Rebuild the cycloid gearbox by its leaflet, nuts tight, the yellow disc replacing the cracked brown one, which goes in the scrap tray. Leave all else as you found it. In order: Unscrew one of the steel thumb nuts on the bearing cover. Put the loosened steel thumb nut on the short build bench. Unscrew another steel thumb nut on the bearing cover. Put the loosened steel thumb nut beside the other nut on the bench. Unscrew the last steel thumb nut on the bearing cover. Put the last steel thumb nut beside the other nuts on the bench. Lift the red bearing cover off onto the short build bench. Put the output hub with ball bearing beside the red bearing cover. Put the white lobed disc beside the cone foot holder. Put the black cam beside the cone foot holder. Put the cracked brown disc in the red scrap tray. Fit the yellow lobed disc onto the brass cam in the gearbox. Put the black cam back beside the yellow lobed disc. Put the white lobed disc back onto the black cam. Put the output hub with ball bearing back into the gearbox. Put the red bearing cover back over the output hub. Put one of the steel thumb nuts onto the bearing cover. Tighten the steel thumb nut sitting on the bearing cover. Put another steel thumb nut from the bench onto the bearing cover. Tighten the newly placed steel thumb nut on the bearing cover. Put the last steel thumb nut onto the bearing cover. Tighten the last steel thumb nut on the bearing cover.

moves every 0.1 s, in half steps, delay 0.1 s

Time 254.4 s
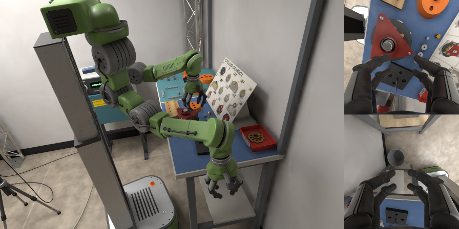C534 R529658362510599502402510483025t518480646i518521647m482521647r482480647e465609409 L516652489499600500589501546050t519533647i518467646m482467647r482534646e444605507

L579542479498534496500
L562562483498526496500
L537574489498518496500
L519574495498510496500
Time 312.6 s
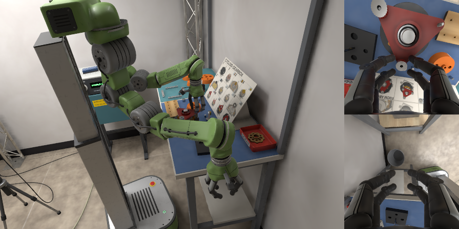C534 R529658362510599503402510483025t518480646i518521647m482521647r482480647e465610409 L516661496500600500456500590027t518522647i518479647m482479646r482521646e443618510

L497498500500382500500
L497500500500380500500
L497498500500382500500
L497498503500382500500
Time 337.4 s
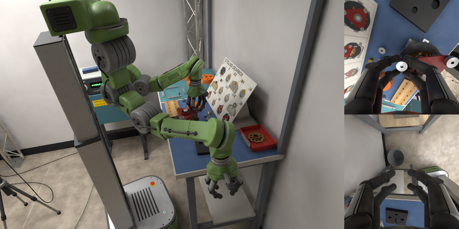C534 R529658362510599503402510483025t518480646i518521647m482521647r482480647e465610409 L516661496500600500416500445004t518510647i518490647m482490647r482510647e445625510

L496498502500504500500t500495500i500505500m500505500r500495500
L496498502500506500500t500496500i500505500m500505500r500495500
L497498500500514500500t500496498i500505498m500506498r500494498
L497498500498550499500t500492496i500511495m500512495r500489495
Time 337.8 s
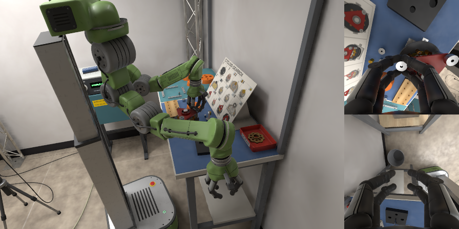C534 R529658362510599503402510483025t518480646i518521647m482521647r482480647e465610409 L516661496500600500414500449000t518507647i518492647m482493648r482507648e445625510

L496500502498590499500t500492496i500511495r500488494
L499498502500610500500t500492496i500511495m500512494
L499498502501614498500t500491496i500513494m500513494r500487494
L497498500500616500500t500490496i500514494m500514493r500486493
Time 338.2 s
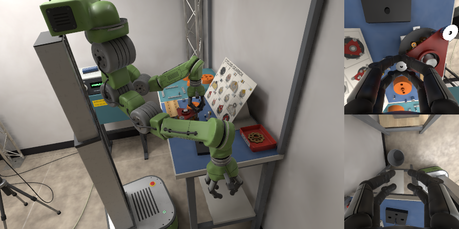C534 R529658362510599503402510483025t518480646i518521647m482521647r482480647e465610409 L516661496500600500402500521000t519505646i518493647m482495647r482506647e444624510

L497498500500614500500i500514493m500514493r500485493
L497498500500614500500
L497498500500614500500
L497498500500616500500
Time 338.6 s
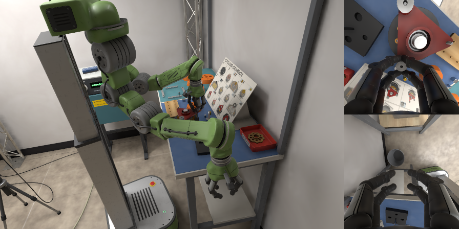C534 R529658362510600503402510483025t518480646i518521647m482521647r482480647e465610409 L516661496500600500451500587000t519505647i518493647m482495647r482506647e444622510

L497498500500614500500
L497498500500614500500
L497498500500614500500
L497498500500614500500
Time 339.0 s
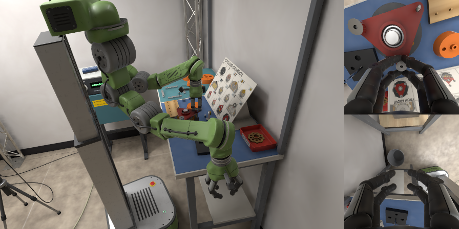C534 R529658362510599503402510483025t518480646i518521647m482521647r482480647e465610409 L516661496500600500522500598000t519505647i518493647m482495647r482506647e443620510

L496498502500616500500
L496498502498616499500
L497500500498616499500
L497498500500614500500
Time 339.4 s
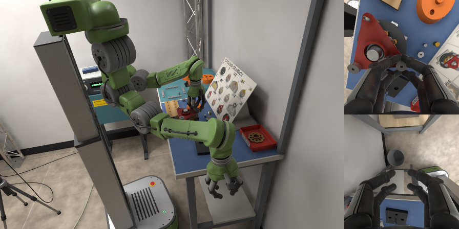C534 R529658362510599503402510483025t518480646i518521647m482521647r482480647e465610409 L516662496500600500592500539000t519504647i518493647m482495647r482506647e442617510

L496498502500614500500
L496500502500614500500
L497498500500614500500
L497498500500614500500
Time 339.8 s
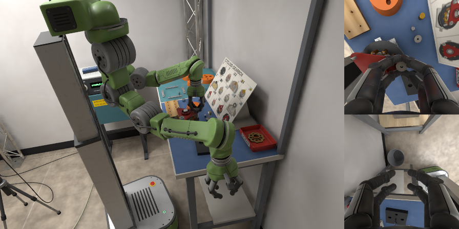C534 R529658362510599503402510483025t518480646i518521647m482521647r482480647e465610409 L516662496499600500594501466000t519505647i518493647m482495647r482506647e442615510

L496498502498614499500
L496498502498614499500
L497498500500614500500
L497498500501614498500
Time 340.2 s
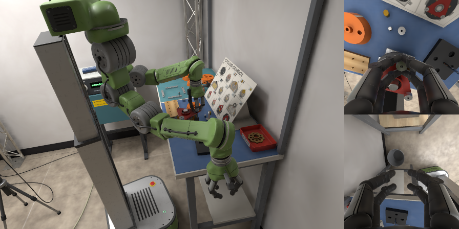C534 R529658362510599503402510483025t518480646i518521647m482521647r482480647e465610409 L516662496499600500538500407000t519504647i518493647m482495647r482506647e441611510

L497498500498616499500
L497498503498614499500
L497498503500606500500
L497498500500568500500t499494497i500512495m500511495r500488494
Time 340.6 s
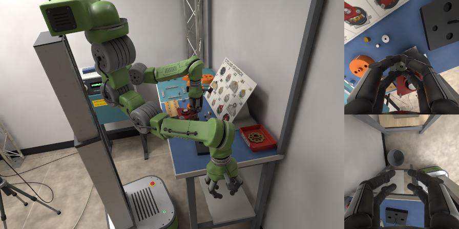C534 R529658362510599503402510483025t518480646i518521647m482521647r482480647e465610409 L516661496500600500449500414000t519502646i518494646m482497646r482505647e441607510

L497498500500526500500t499493496i500514494m500512494r500486493
Lt499494497i500513495m500511495r500487494
L497500500t499494497i500512495m500510495r500488495
Lr500488494
L497498500500498500500t499500498i500506496m500504497r500495496
L497498500500488500500t499512500i500493499m500491499r500508499
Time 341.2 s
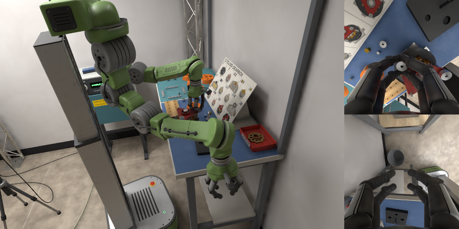C534 R529658362510599503402510483025t518480646i518521647m482521647r482480647e465610409 L516661496500600500439500420000t519504646i518493647m482495647r482506647e441607510

L497498500500448500500t499519500i500484500m500482500r500517500
L497496500500406500500t500518501i500483501m500482501r500517501
L497498500500384500500m500487501
L497498500500380500500
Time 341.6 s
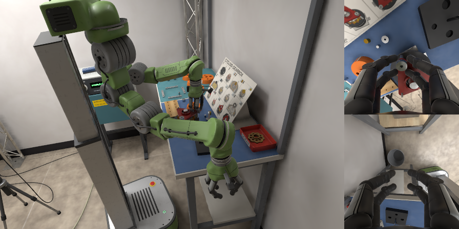C534 R529658362510599503402510483025t518480646i518521647m482521647r482480647e465610409 L516661496500600500472500404024t518521646i518481647m482481646r482519647e441608510

L497498503501380498500
L497498503501380498500
L497500500500380500500
L497500500500380500500
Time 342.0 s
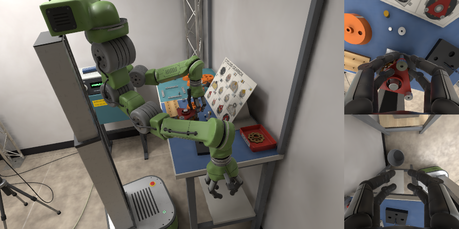C534 R529658362510599503402510483025t518480646i518521647m482521647r482480647e465610409 L516661496500600500565500424033t519525647i518475647m482476647r482524647e442613510

L497498500500380500500
L497500500500380500500
L497500500500380500500
L497498500500380500500
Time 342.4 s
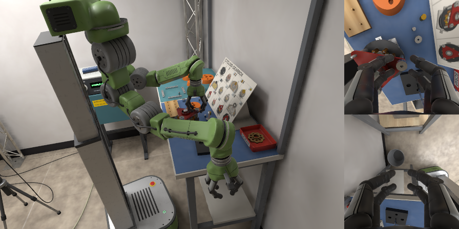C534 R529658362510599503402510483025t518480646i518521647m482521647r482480647e465610409 L516661496500600500600500502033t519525647i518475647m482476646r482524647e442616510

L501498498500380500500
L508498496500382500500
L511500496500380500500
L513500500500380500500
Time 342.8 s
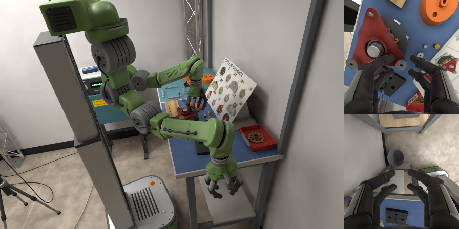C534 R529658362510599503402510483025t518480646i518521647m482521647r482480647e465610409 L517661495500600500562501579033t519525647i518476647m482476647r482524647e445619510

L514498508500382500500
L510498513500388500500
L504498511500428500500
hold
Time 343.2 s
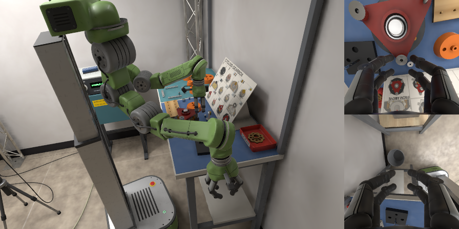C534 R529658362510599503402510483025t518480646i518521647m482521647r482480647e465610409 L520661497500600500484500599033t519525647i518476647m482476647r482524647e447620510

L497498500500496500500
hold
hold
L499498502500504497500t500497500i500503500m500503500r500496500
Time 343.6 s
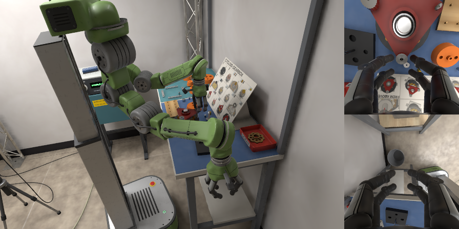C534 R529658362510599503402510483025t518480646i518521647m482521647r482480647e465610409 L520661497499600500479500598033t519525647i518476647m482476647r482524647e448620510

L499498502500506497500t500495500i500505500m500505500r500494500
L497498500500506500500t500495500i500505500
L497498500500504500500t500495500i500506500m500505500r500494500
L497498500500504500500t500495500i500506500m500505500r500495500
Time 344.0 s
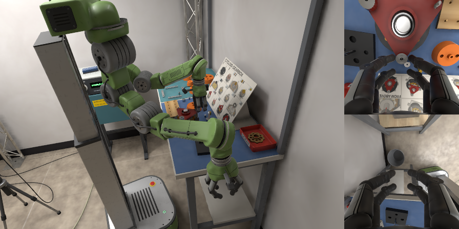C534 R529658362510599503402510483025t518480646i518521647m482521647r482480647e465610409 L521661497500600500483500598024t519520647i518480647m482480647r482519647e447620510

L497498500500514500500t500499500i500502500m500502500r500498500
L498498493500552500500t500494497i500510496m500508497r500492496
L496500486500592500500t500488495i500519492m500515494r500484493
L493500484500612500500t500484493i500525489m500520491r500479490
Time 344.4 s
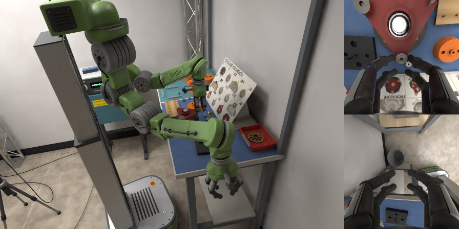C534 R529658362510599503402510483025t518480646i518521647m482521647r482480647e465610409 L521661496500600500509500600021t519518646i518481647m482486645r482512645e447619509

L488498486500616500500m500514493r500485493
L486498489500618500500t499483494m500511495r500488495
L485498490498610499500r500489495
L491496492498570499500m500511495
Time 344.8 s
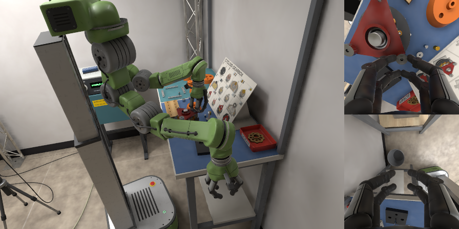C534 R529658362510599503402510483025t518480646i518521647m482521647r482480647e465610409 L519661493499600500580500560019t520517646i518482647m482493642r482504642e445617509

L497498497500526500500
L498498499
hold
Lt499489495i500518493m500508496r500493496
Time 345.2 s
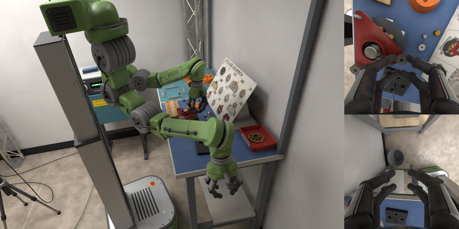C534 R529658362510599503402510483025t518480646i518521647m482521647r482480647e465610409 L518661492500600500591500541019t519517647i518482647m482493643r482505642e445617508

Lt500496499i500506498m500503499r500497499
Lt500501500i500499500m500499500r500501500
Lt500501500i500499500m500499500r500501500
Lt500501500i500499500m500498500r500502500
Lt500502500i500498500m500498500r500502500
Lt499505500i500495500m500492501r500508501
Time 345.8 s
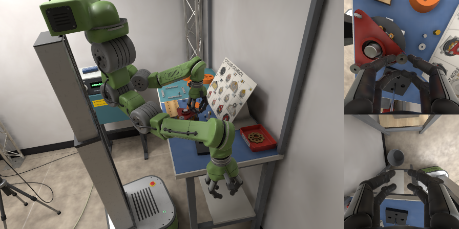C534 R529658362510599503402510483025t518480646i518521647m482521647r482480647e465610409 L518661492500600500591500541024t520520647i518480647m482491643r482507643e445617508

Lt499508499i500493499m500488502r500515502
Lt499505500i500495500m500488503r500515503
Lt500501500i500499500m500491503r500511503
Lt500499500m500494502r500506502
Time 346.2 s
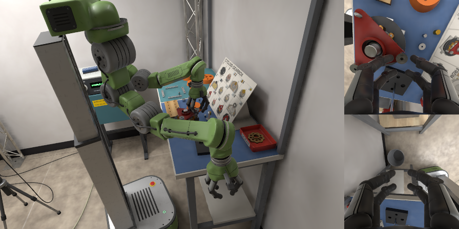C534 R529658362510599503402510483025t518480646i518521647m482521647r482480647e465610409 L518661492500600500591500542037t519527647i518474647m482479646r482521645e445617508

Li500501500r500503501
Lm500498500r500502500
hold
hold
Re501512498 L497482500e507504498
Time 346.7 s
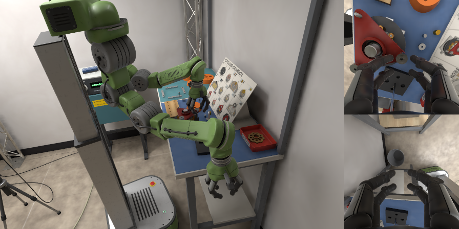C534 R529658362510599503402510483025t518480646i518521647m482521647r482480647e465610409 L518661492500600500591500542035t519525647i518474647m482475647r482525646e445617508

L499466502
L505458504500504500500
L512462510500508500500
L531480522500516500500
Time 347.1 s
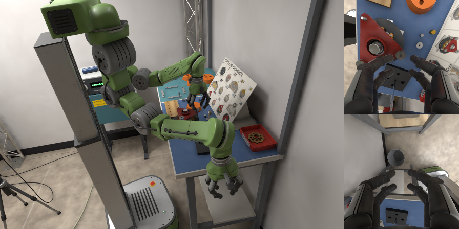C534 R529658362510599503402510483025t518480646i518521647m482521647r482480647e465611409 L520654493500600500592500539035t519525647i518474647m482475647r482525646e447614508

L551502533500524500500
L556532535500526500500
L551558533500524500500
L532574523500516497500
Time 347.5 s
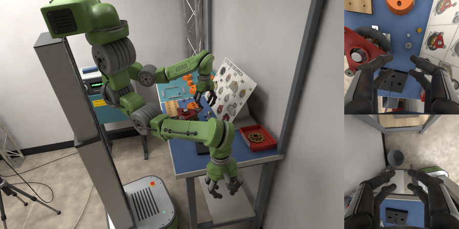C534 R529658362510599503402510483025t518480646i518521647m482521647r482480647e465611409 L529658499499600500597501525035t519525647i518474647m482475647r482525646e455612510

L516578513500508497500
L503564505500504497500
L499542502
L497524500
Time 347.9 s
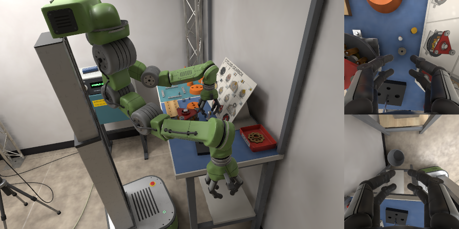C534 R529658362510599503402510483025t518480646i518521647m482521647r482480647e465611409 L533673501499600500598501518035t519525647i518474647m482475647r482525646e457615511

L497512500
hold
hold
L497500500
hold
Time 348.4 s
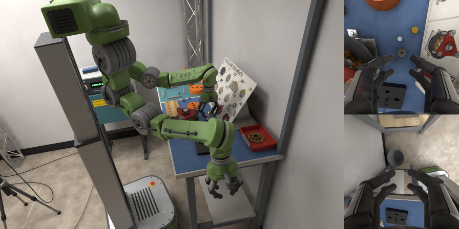C534 R529658362510599503402510483025t518480646i518521647m482521647r482480647e465611409 L533675501499600500598501518035t519525647i518474647m482475647r482525646e457615511

L497500500
L497512500
L497526500
L497538500
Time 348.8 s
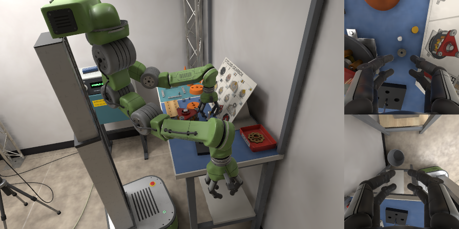C534 R529658362510599503402510483025t518480646i518521647m482521647r482480647e465611409 L533676501499600500598501518035t519525647i518474647m482475647r482525646e457616511

L497542500
L497536500
L497526500
hold
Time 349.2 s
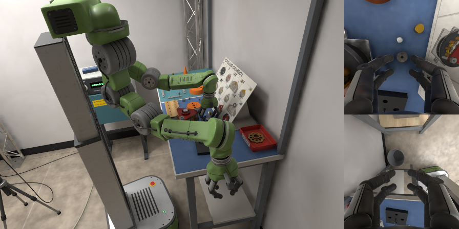C534 R529658362510599503402510483025t518480646i518521647m482521647r482480647e465611409 L533684501499600500598501518035t519525647i518474647m482475647r482525646e457617511

hold
hold
Lt500494500i500506500m500506500r500495500
L499500502t500489500i500511500m500511500r500489500
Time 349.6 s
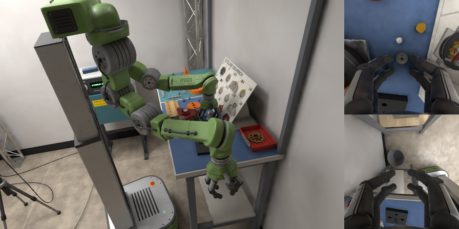C534 R529658362510599503402510483025t518480646i518521647m482521647r482480647e465611409 L533686501499600500598501518035t519525647i518474647m482475647r482525646e457617511

Lt500497499i500505499m500505499r500495499
Lt500499500i500501500m500501500r500499500
Lm500503500r500497500
Lt500495499i500506498m500506499r500495499
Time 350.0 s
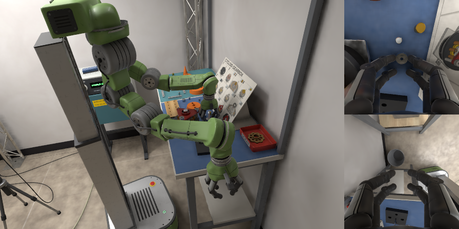C534 R529658362510599503402510483025t518480646i518521647m482521647r482480647e465611409 L534686501499600500598501518024t519520646i518480647m482482646r482519646e457617511

Lt500491497i500512496m500511496r500489496
Lt500489496i500517494m500514494r500487495
hold
Lt500489496m500506498
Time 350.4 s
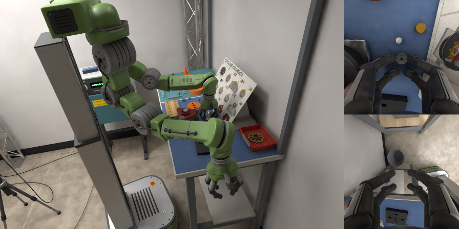C534 R529658362510599503402510483025t518480646i518521647m482521647r482480647e465611409 L533686501499600500598501518020t519518646i518482646m482493642r482508643e457617511

hold
hold
L497484500
L497468500
L497452500501498498500
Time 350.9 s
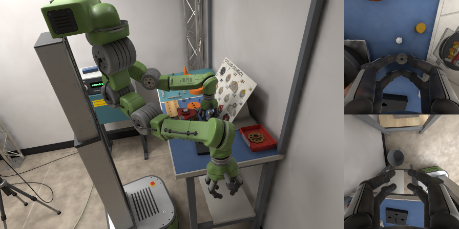C534 R529658362510599503402510483025t518480646i518521647m482521647r482480647e465611409 L533685501499600500598501518020t519518646i518482646m482494642r482507643e457617511

L496440502500494500500
L488424503500480500500
L481410505500460500500
L471410505500434500500
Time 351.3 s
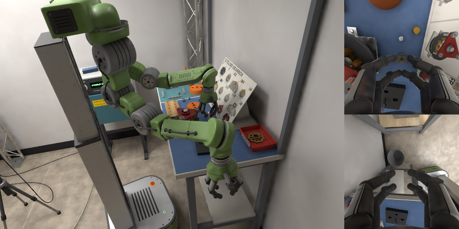C534 R529658362510600503402510483025t518480646i518521647m482521647r482480647e465611409 L532670501501600500596499529020t519518646i518482646m482494642r482507643e455616511

L462420506499412502500
L455438508500400503500
L453454508500394503500
L454470506499392502500
